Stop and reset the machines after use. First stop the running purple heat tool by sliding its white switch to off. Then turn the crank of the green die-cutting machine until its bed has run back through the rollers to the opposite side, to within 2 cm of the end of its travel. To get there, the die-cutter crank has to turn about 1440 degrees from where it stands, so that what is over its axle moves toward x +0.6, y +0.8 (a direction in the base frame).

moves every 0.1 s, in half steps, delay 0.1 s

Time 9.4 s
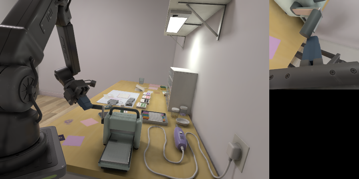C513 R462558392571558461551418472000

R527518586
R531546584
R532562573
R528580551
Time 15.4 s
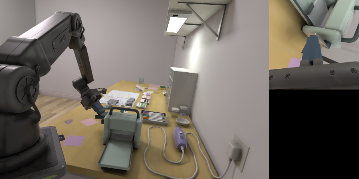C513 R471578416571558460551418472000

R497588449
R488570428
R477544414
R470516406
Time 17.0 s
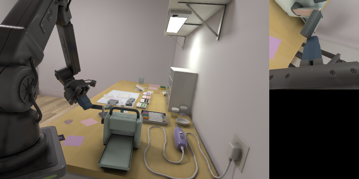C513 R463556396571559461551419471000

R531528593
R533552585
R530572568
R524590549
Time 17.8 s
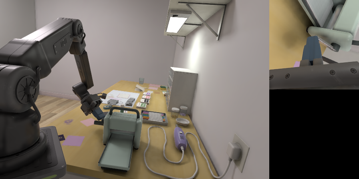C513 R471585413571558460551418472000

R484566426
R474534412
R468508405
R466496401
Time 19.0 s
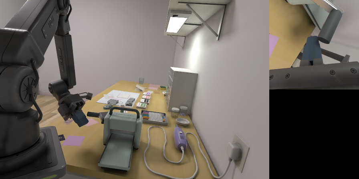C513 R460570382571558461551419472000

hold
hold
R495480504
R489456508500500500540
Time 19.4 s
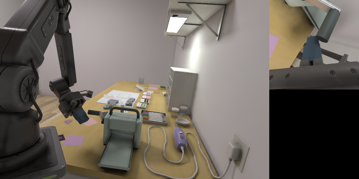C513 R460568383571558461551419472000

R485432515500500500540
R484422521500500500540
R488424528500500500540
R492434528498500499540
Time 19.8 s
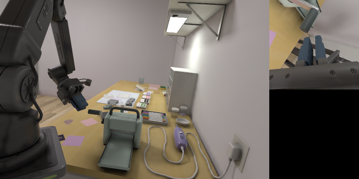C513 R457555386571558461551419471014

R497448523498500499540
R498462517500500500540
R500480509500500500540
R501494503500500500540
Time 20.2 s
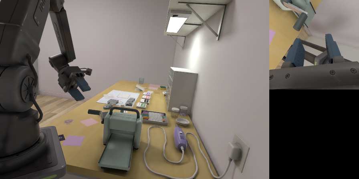C513 R456544391571558461551419472050

R500500500500500500540
hold
hold
hold
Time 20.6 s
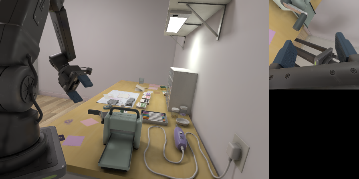C513 R456544391571558461551419472090

hold
hold
hold
hold
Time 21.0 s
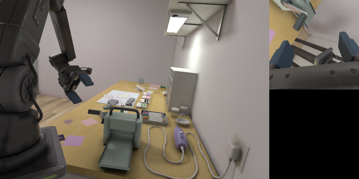C513 R456544391571558461551419472094

hold
hold
hold
hold
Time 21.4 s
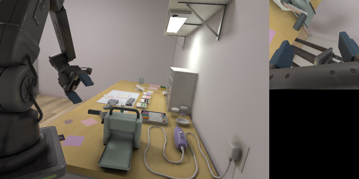C513 R456544391571558461551419472094

done
